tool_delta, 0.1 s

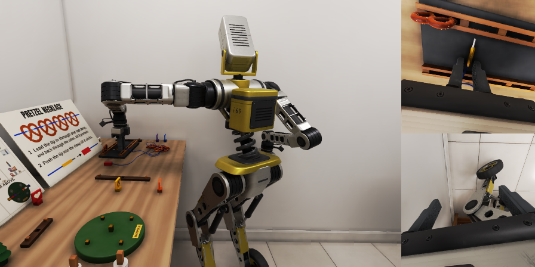R 398 547 1194, 2 100 1, 27 0 -96, 110. L -399 403 1086, 0 100 0, 6 0 100, 18. Base. Camera 1208, 1 27 96, 100 -4 0

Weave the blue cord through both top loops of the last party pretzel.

R500500500 L500500500500500500482 B500500500
